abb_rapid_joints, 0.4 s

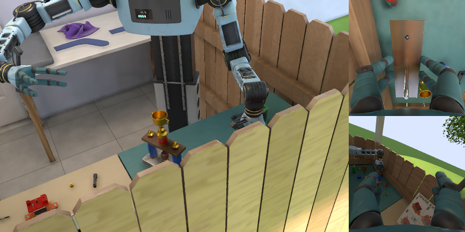R joints 65 64 -73 76 -10 70 153, 542 -227 497, 16 98 -7, 93 -13 35, 112, tips 19 -66 131, 19 66 131, -19 66 131, -19 -66 131. L joints -7 11 19 106 13 -103 24, 357 384 161, 0 1 -100, -78 -62 -1, 50, tips 19 33 130, 19 -34 131, -19 -33 131, -19 33 131. Torso joints 901. Base. Camera 1304 374 1035, -75 -22 -62, -22 97 -8
T_ROB_R: MoveAbsJ [65.4,64.3,-72.7,76.0,-10.5,69.8,152.9], vmax, fine, tool0;
T_ROB_R: g_MoveTo 111.7;
T_ROB_R: Set_thumb [18.6,-65.8,131.2];
T_ROB_R: Set_index [18.6,65.7,131.2];
T_ROB_R: Set_middle [-18.6,65.7,131.2];
T_ROB_R: Set_ring [-18.6,-65.7,131.2];
T_ROB_L: MoveAbsJ [-7.0,11.4,18.8,106.2,12.7,-102.6,23.7], vmax, fine, tool0;
T_ROB_L: g_MoveTo 50.4;
T_ROB_L: Set_thumb [18.7,33.1,130.5];
T_ROB_L: Set_index [18.6,-33.6,131.0];
T_ROB_L: Set_middle [-18.6,-33.4,130.7];
T_ROB_L: Set_ring [-18.6,33.3,130.7];
Set_torso [901.2];
Set_base [0.0,0.0,0.0];

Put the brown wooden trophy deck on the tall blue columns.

T_ROB_R: MoveAbsJ [65.4,64.3,-72.7,76.1,-10.5,69.8,153.0], vmax, fine, tool0;
T_ROB_L: MoveAbsJ [-7.3,11.2,18.8,105.0,12.8,-100.9,23.5], vmax, fine, tool0;
T_ROB_L: g_MoveTo 34.9;
T_ROB_L: Set_thumb [18.7,20.1,128.3];
T_ROB_L: Set_index [18.6,-13.6,126.4];
T_ROB_L: Set_middle [-18.6,-15.0,126.8];
T_ROB_L: Set_ring [-19.6,15.3,126.8];
